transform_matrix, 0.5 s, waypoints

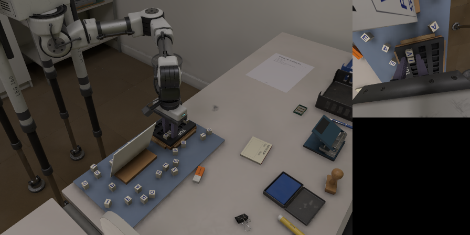R 717 45 802, 0 0 -100, -100 9 0, 25. Camera 1153 -535 1494, -44 62 -65, 81 58 1
matrix: -0.090 -0.996 0.005 0.717 -0.996 0.090 0.002 0.045 -0.002 -0.005 -1.000 0.802; gripper: 0.025

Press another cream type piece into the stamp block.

matrix: -0.099 -0.995 0.006 0.714 -0.995 0.099 0.002 0.045 -0.002 -0.006 -1.000 0.819; gripper: 0.021
